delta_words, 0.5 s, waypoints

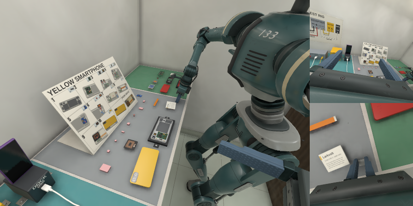R 178 532 801, -18 98 7, 37 0 93, 19. L 82 177 88, -84 7 54, 54 -5 84, 110. Base. Camera 546, 3 58 82, 100 -6 0

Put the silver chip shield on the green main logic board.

R left 16 up 26 near 21 ccw 1 close 3 L right 0 B500500500
